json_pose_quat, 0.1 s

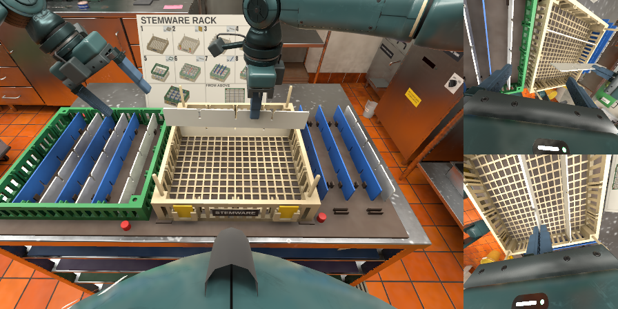R 520 -52 188, 0 2 -100, 100 -1 0, 2. L 525 230 219, 0 -50 -86, 0 -86 50, 110. Base. Head 0 48. Camera 108 0 504, 67 0 -74, 0 -100 0
{"right": {"position": [0.520, -0.052, 0.188], "rotation": [0.006, -0.712, -0.702, -0.007], "gripper": 0.002}, "left": {"position": [0.525, 0.230, 0.219], "rotation": [0.260, 0.966, -0.002, 0.001], "gripper": 0.110}, "base": [0.000, 0.000, 0.000], "head": [-0.001, 0.839]}

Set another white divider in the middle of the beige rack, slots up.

{"right": {"position": [0.520, -0.051, 0.155], "rotation": [0.012, -0.709, -0.705, -0.013], "gripper": 0.000}, "head": [0.000, 0.837]}
